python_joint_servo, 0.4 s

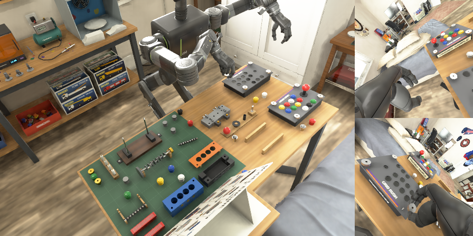R joints 103 8 -88 131 59 -99 104, 326 60 892, 0 0 -100, 96 29 0, 17, tips 15 30 124, 24 62 125, 5 62 125, -10 43 56, -22 41 51. L joints 91 88 -56 127 78 -87 47, 407 381 993, 0 0 -100, -99 -16 0, 32, tips 15 -23 124, 24 -70 125, 6 -70 126, -10 -40 66, -21 -39 60. Torso joints 195. Base. Camera 1110 -812 1735, -59 39 -70, 63 77 -10
right.servo_j([1.793, 0.145, -1.542, 2.290, 1.031, -1.725, 1.810])
right.gripper.move(0.017)
right.move_thumb(0.015, 0.030, 0.124)
right.move_index(0.024, 0.062, 0.125)
right.move_middle(0.005, 0.062, 0.125)
right.move_ring(-0.010, 0.043, 0.056)
right.move_little(-0.022, 0.041, 0.051)
left.servo_j([1.589, 1.537, -0.976, 2.220, 1.370, -1.513, 0.813])
left.gripper.move(0.032)
left.move_thumb(0.015, -0.023, 0.124)
left.move_index(0.024, -0.070, 0.125)
left.move_middle(0.006, -0.070, 0.126)
left.move_ring(-0.010, -0.040, 0.066)
left.move_little(-0.021, -0.039, 0.060)
torso.move(0.195)
base.move(0.000, 0.000, 0.000)

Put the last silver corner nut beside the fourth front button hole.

right.servo_j([1.805, 0.100, -1.564, 2.268, 1.043, -1.724, 1.861])
right.gripper.move(0.002)
right.move_thumb(0.016, 0.047, 0.119)
right.move_index(0.023, 0.053, 0.122)
right.move_middle(0.006, 0.054, 0.122)
right.move_ring(-0.010, 0.042, 0.056)
right.move_little(-0.022, 0.042, 0.051)
left.servo_j([1.589, 1.537, -0.977, 2.221, 1.369, -1.512, 0.814])
left.move_thumb(0.015, -0.024, 0.124)
left.move_index(0.024, -0.069, 0.125)
